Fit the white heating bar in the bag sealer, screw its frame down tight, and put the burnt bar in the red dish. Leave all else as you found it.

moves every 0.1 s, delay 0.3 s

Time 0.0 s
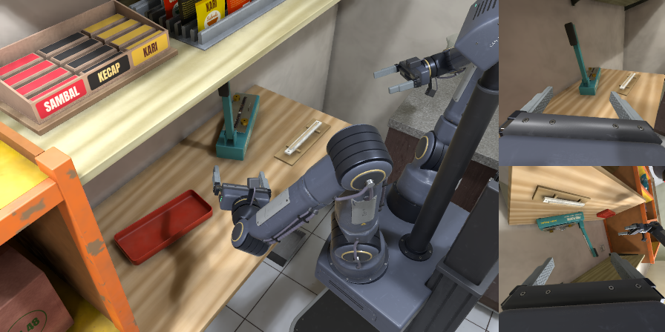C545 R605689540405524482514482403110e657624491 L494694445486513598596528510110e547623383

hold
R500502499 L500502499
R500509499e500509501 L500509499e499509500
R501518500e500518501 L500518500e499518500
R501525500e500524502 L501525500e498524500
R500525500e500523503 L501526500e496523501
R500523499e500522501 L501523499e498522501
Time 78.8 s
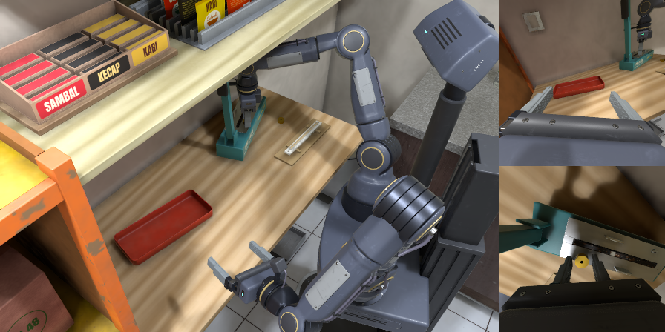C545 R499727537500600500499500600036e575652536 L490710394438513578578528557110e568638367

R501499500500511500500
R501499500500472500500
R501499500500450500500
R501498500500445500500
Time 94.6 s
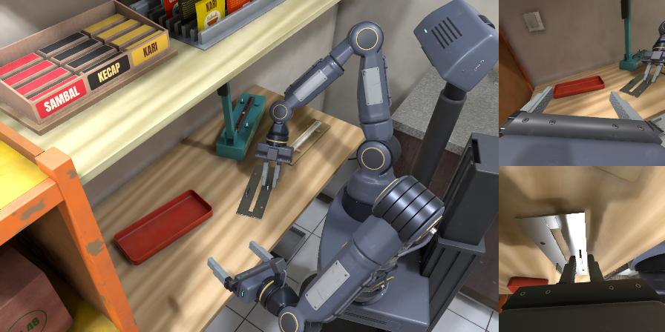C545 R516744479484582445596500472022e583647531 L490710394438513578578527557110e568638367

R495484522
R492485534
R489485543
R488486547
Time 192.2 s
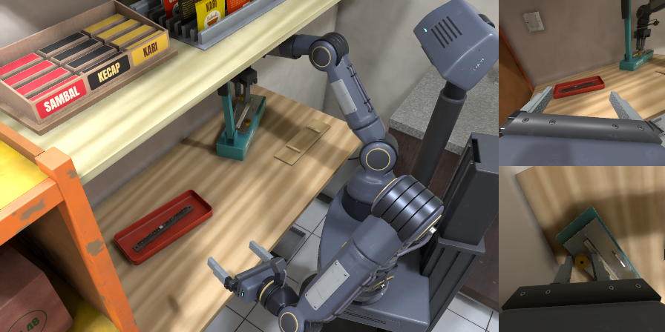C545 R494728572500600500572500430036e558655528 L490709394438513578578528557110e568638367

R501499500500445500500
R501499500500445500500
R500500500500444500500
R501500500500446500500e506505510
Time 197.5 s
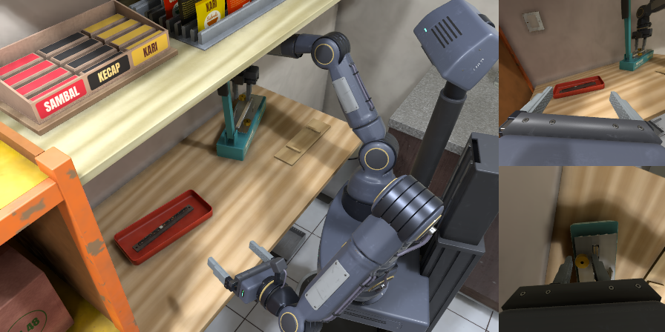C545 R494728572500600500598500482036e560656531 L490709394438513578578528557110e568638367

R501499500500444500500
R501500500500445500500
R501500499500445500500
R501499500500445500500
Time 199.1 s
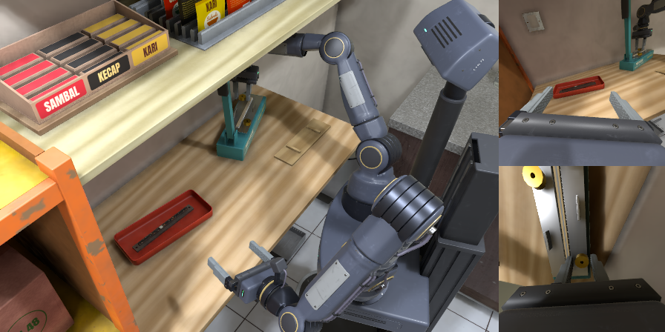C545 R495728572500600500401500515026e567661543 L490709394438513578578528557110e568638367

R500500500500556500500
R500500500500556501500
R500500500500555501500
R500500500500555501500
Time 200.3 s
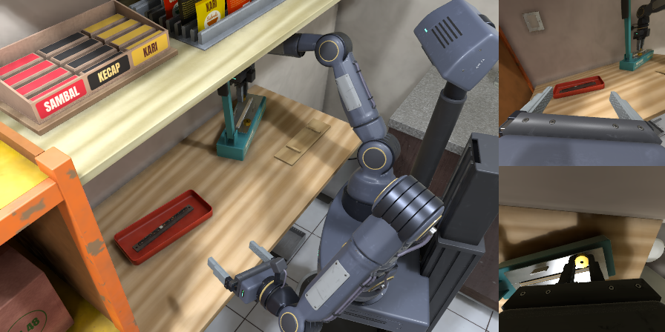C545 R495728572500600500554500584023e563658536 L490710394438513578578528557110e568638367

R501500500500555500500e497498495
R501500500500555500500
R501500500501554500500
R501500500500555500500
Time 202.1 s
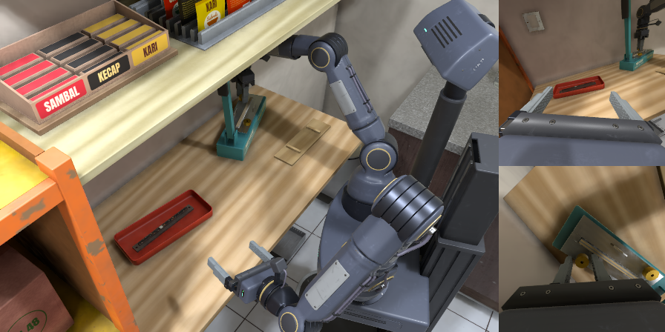C545 R494728572500600500549500413036e558655528 L490709394438513578578528557110e568638367

R501499500500444500500
R501499499500445500500
R501499500500445500500
R501499500500446500500
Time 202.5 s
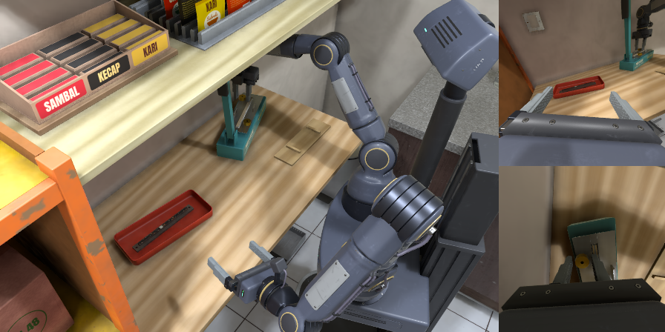C545 R494728572500600500596500473036e560656531 L490709394438513578578528557110e568638367

R501499500500444500500e507504510
R501499499500444500500
R501499499500445500500
R501499499500445500500
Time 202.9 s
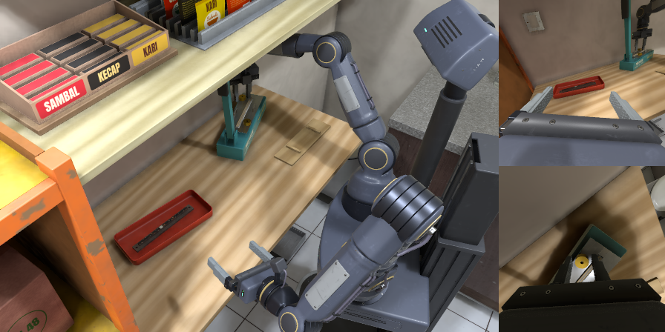C545 R494728572500600500587500549036e562657534 L490709394438513578578528557110e568638367

R501500500500444500500
R501500500500445500500
R501500500500445500500
R501499500500444500500
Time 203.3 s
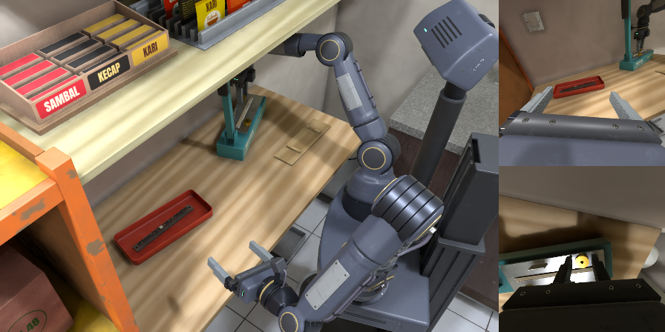C545 R495728572500600500526500597036e564658537 L490709394438513578578528557110e568638367

R501499499500446500500
R501499500500445500500
R501499500500444500485
R501499500500444500500
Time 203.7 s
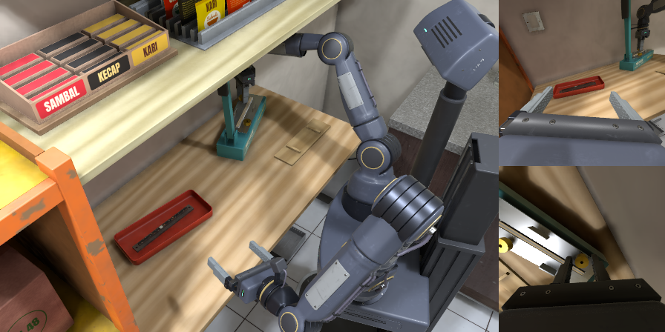C545 R494728572500600500449500586036e566659540 L490709394438513578578528557110e568638367

R501499499500452500500
R501500499500489500500
R501500500500529500494
R501500500500551500500
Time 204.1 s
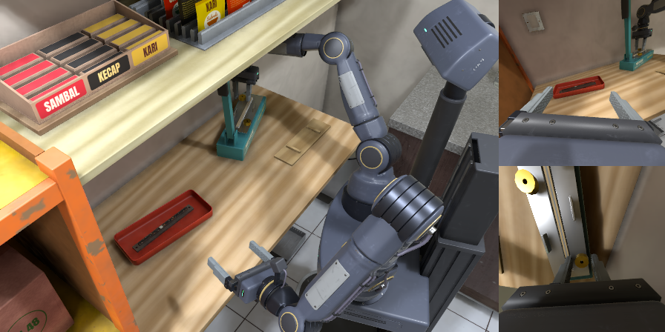C545 R494728572500600500403500524035e567661543 L490709394438513578578528557110e568638367

R501500500500556500500
R501500500500556500500
R501500500500556500500e498498496
R501500500500555500500
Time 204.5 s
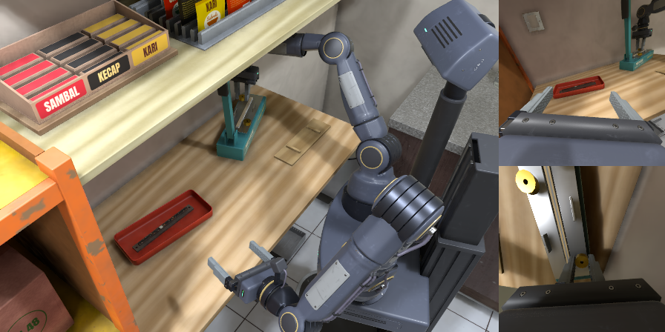C545 R495728572500600500409500542024e566661542 L490709394438513578578528557110e568638367

R501500500500555500500
R501500500500556500500
R501500500500556500500
R501500500500555500500
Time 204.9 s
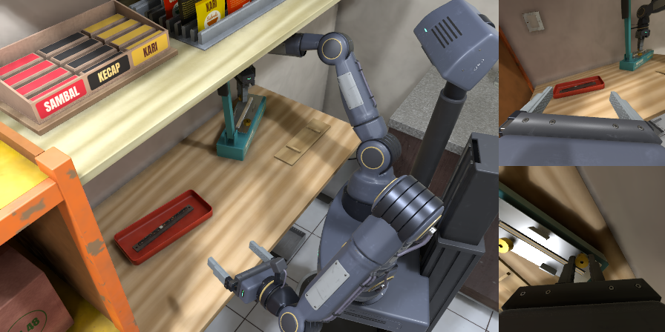C545 R495728572500600500467500594024e565659540 L490709394438513578578528557110e568638367

R501500500500555500500
R501500500500555500500
R501500500500554500500
R501500500500556500500
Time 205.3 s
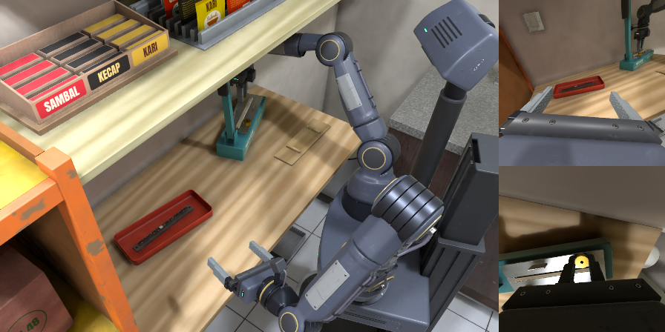C545 R495728572500600500544500590024e564658536 L490710394438513578578527557110e568638367

R501500500500556500500
R501500500500555500500
R501500500500555500500
R501500500500556500500
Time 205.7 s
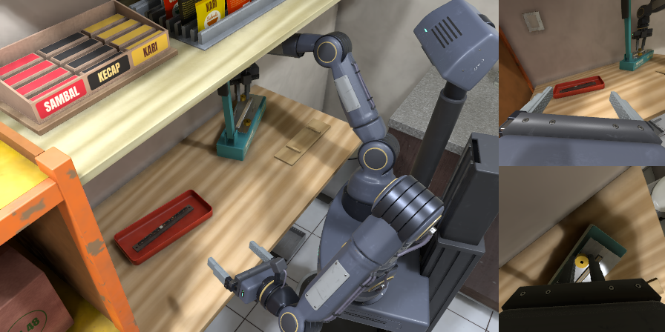C545 R495728572500600500595500531024e562656533 L490710394438513578578527557110e568638367

R501500500500555500512
R501500500500555500500
R501500500500551500500
R501499500500534500500
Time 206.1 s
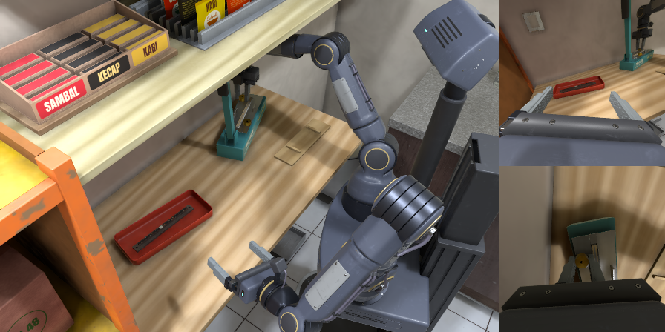C545 R495728572500600500589500454024e560656530 L490710394438513578578528557110e568638367

R501499499500514500500
hold
hold
hold
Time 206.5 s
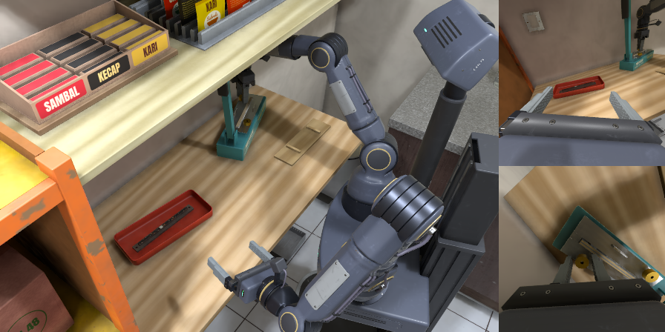C545 R495728572500600500541500409036e557655527 L490710394438513578578528557110e568638367

hold
R501499500500478500500e504502507
R501499500500456500500
R501499500500445500500
R500499500500444500500
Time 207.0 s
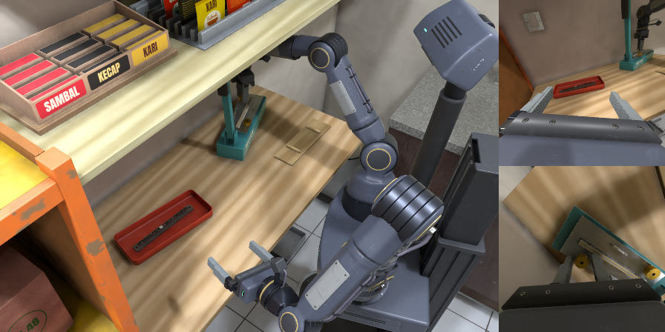C545 R495728572500600500541500409036e557655527 L490709394438513578578528557110e568638367

R500499499500445500500
R501499500500445500500
R502499500500446500500
R501499500500444500500
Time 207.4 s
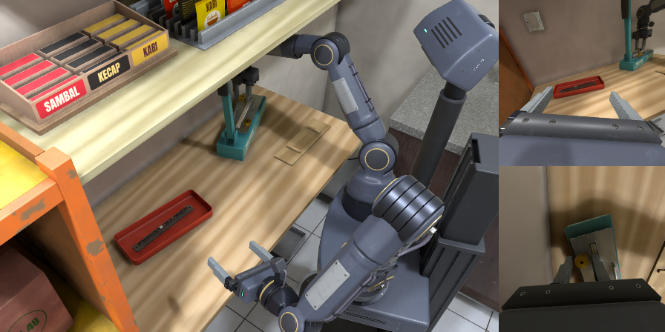C545 R494728572500600500593500464036e560656530 L490709394438513578578528557110e568638367

R501499499500444500500
R501500499500444500500
R501500500500444500500
R501500500500445500500
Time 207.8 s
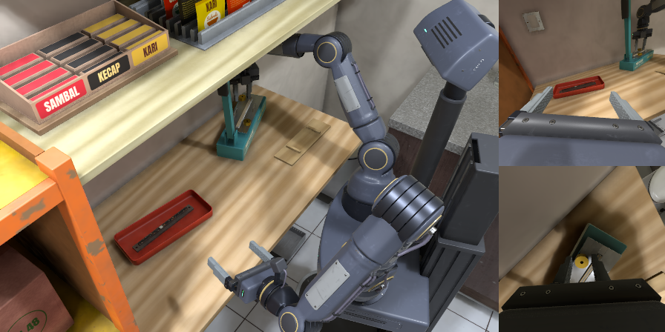C545 R494728572500600501592500540036e562657533 L490709394438513578578528557110e568638367

R501499500500444500500
R501499499500446500500
R501499499500445500500
R501500500500445500500
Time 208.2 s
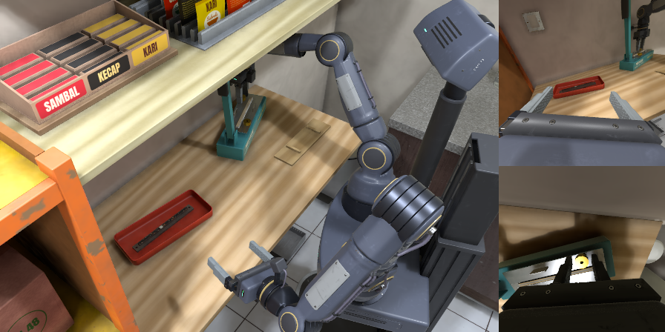C545 R495728572500600500535500594036e564658536 L490709394438513578578528557110e568638367

R501499500500445500500
R501499500501445500500
R500499499500444500500
R500499499500444500484
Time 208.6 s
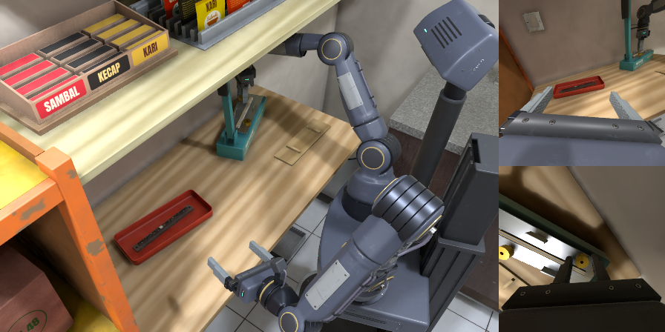C545 R495728572500600500458500591036e565659539 L490709394438513578578528557110e568638367

R501499500500445500500e504506510
R501499500500449500500
R501500500500467500500
hold
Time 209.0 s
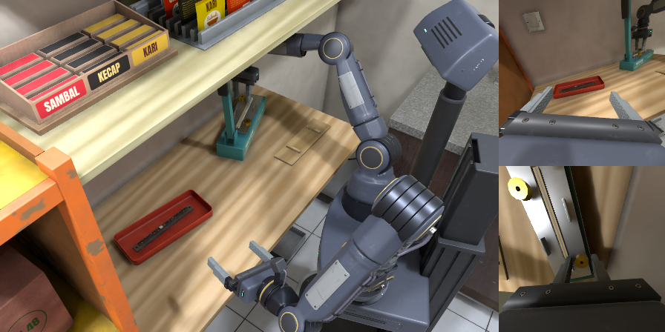C545 R494728572500600500406500533036e566661542 L490709394438513578578528557110e568638367

hold
hold
R501500499500500501493
R501500499500500501504
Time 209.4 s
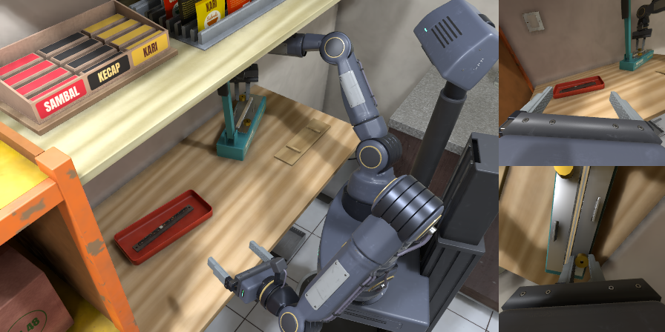C545 R495728572500600500400500495024e567662544 L490709394438513578578528557110e568638367

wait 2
R501500499500511500500
R501500499500525500500
R501500499500540501500
R501500499500550500500
R501500499500555500500
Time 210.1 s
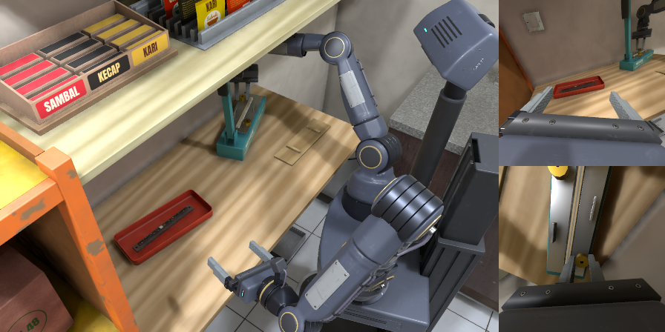C545 R495728572500600500400500505024e567662544 L490709394438513578578528557110e568638367

R501500499500556500500
R501500499500556500500
R501500500500556500500
R501500500500555500500
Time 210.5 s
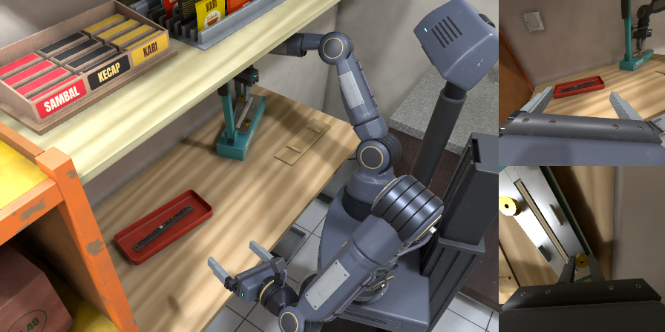C545 R495728572500600500427500569024e566660542 L490709394438513578578528557110e568638367

R501500500500556500500
R500500500500557500500
R500500500500555500500
R500500500500556500500
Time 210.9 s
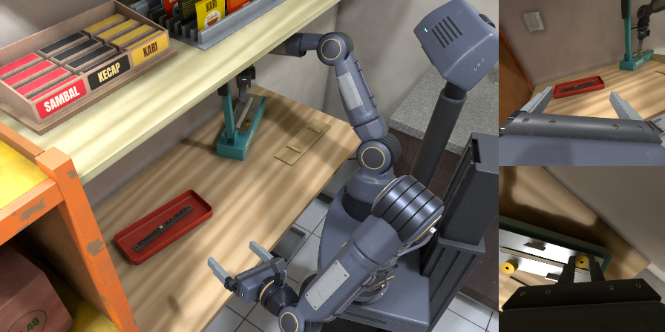C545 R495728572500600500499500600024e565659538 L490710394438513578578528557110e568638367

R501500500500555500500
R501500500500555500500
R501500500500556500500e496500495
R501500500500555500500
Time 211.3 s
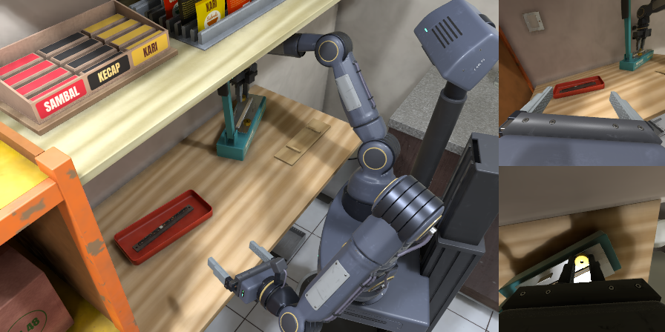C545 R495728572500600500572500570024e563657535 L490709394438513578578528557110e568638367

R501500500500555500500
R501500500500557500500
R501500500500557500500
R501500500500556500500
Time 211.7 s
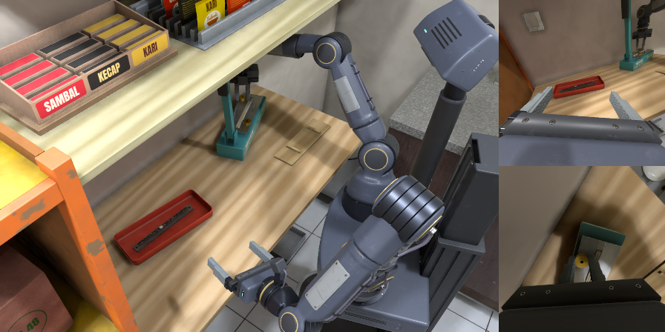C545 R495728572500600500600500498024e561656532 L490710394438513578578527557110e568638367

R501500500500552500500
R501500500500534500500
R501499500500496500500
hold
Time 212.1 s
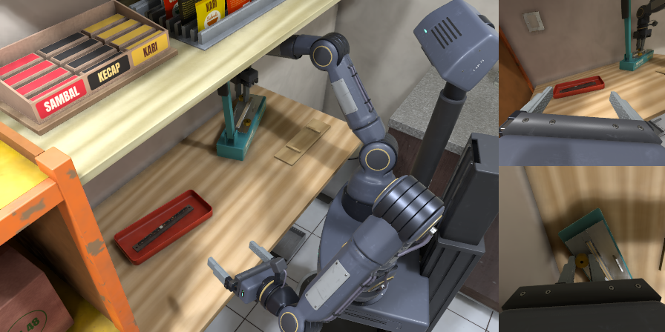C545 R494728572500600500568500427024e559656529 L490709394438513578578528557110e568638367

hold
hold
hold
R501499500500514500500
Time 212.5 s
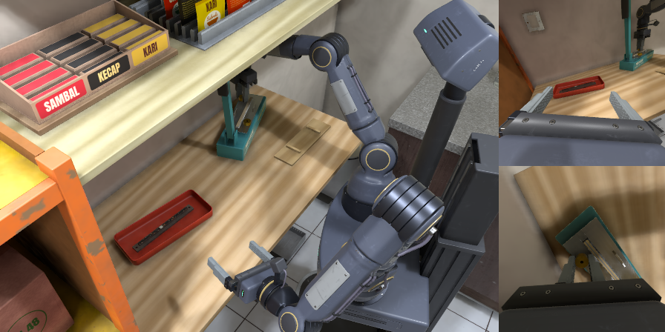C545 R494728572500600500564500423024e558656528 L490710394438513578578527557110e568638367

R501499500500527500500
R501499500500523500500
R501499500500511500500
hold
hold
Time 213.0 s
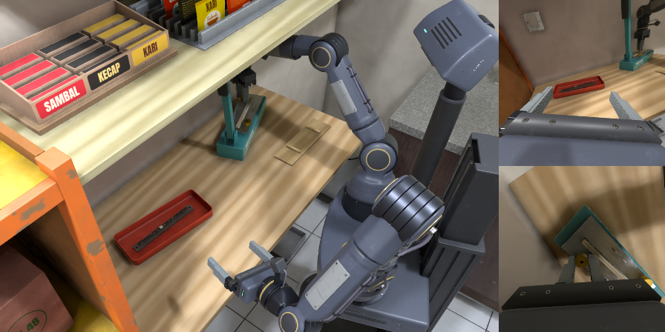C545 R494728572500600500551500414024e558656528 L490709394438513578578528557110e568638367

R501499500500503500518
hold
hold
hold
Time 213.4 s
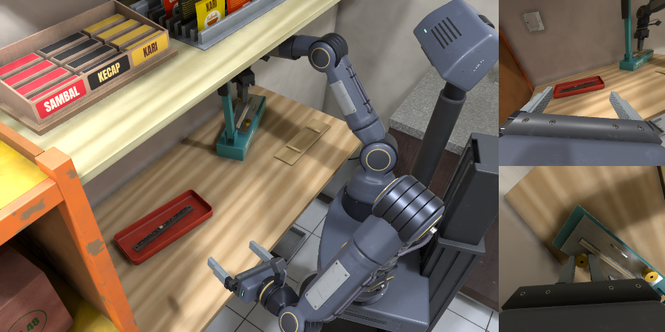C545 R494728572500600500544500410024e558656527 L490709394438513578578528557110e568638367

hold
hold
hold
hold
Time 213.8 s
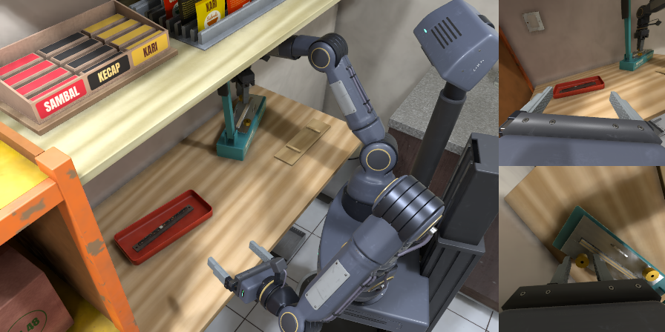C545 R495728572500600500542500409042e558656527 L490709394438513578578528557110e568638367

R501492499
R501484499500500501518
R501477499500502502500
R503475498499505503500
R514475489499510506500
R526479478498514509500
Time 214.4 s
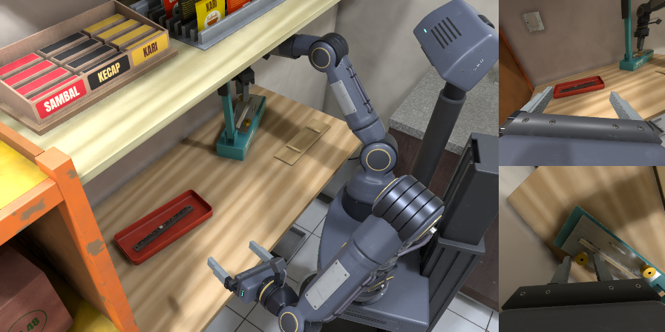C545 R494725572500600500542500409042e558655527 L490710394438513578578527557110e568638367

R535480471498518511500
R536483470498518511500
R536484470498518511500
R535484471498518511500
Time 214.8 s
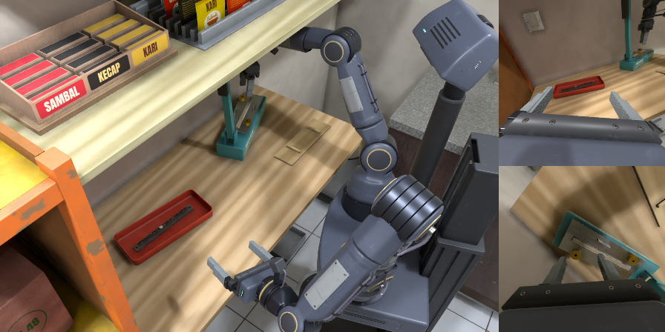C545 R500716567491600499529502404060e569647523 L490710394438513578578527557110e568638367

R531486475499516510500
R525489480499513508500
R516497487499509505500
R508504493499506504500
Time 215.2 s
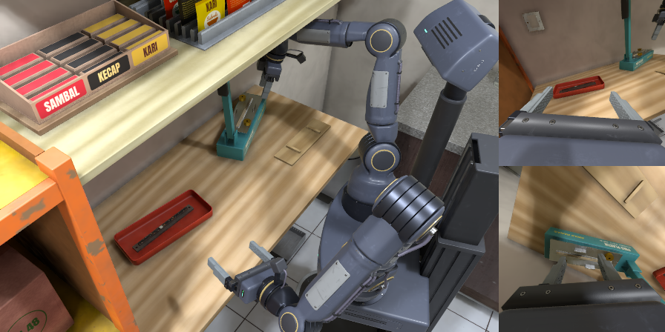C545 R514709555475597501503502400060e597639518 L490710394438513578578527557110e568638367

R503505497500504502500
hold
R501499500500500500500
hold
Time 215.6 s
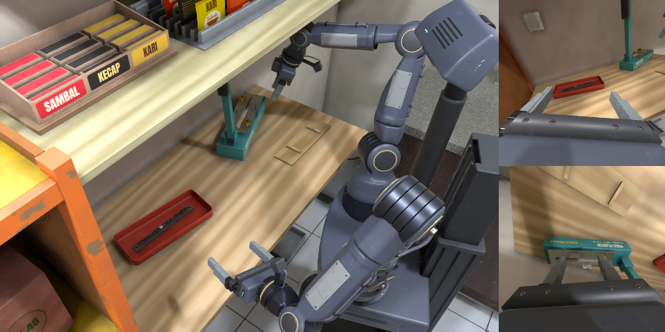C545 R521707549466594504488500401060e613640517 L490709394438513578578528557110e568638367

hold
hold
hold
hold
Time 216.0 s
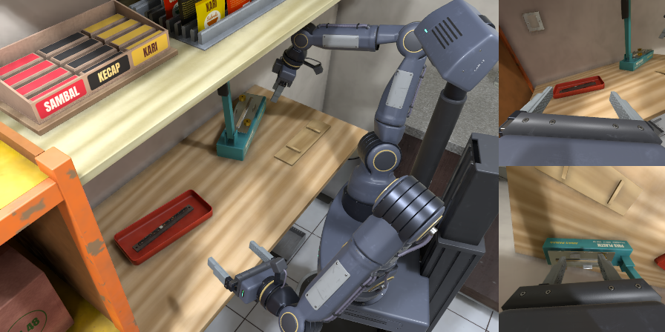C545 R522708549466594505486500401060e614640517 L490709394438513578578528557110e568638367

hold
hold
hold
hold
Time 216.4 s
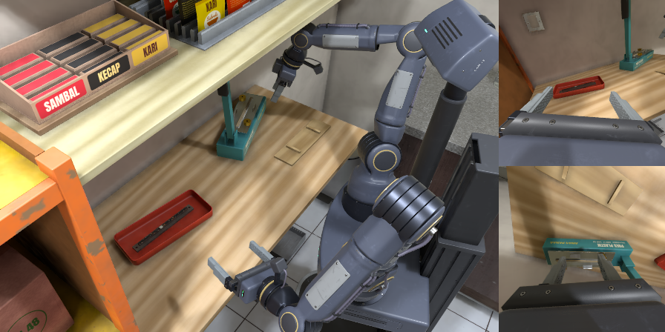C545 R522708549466594505486500401060e614640517 L490709394438513578578528557110e568638367

hold
hold
hold
hold
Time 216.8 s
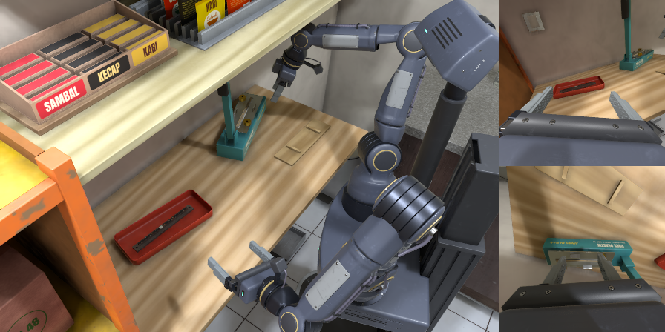C545 R522708549466594505487500401060e614640517 L490709394438513578578528557110e568638367

done
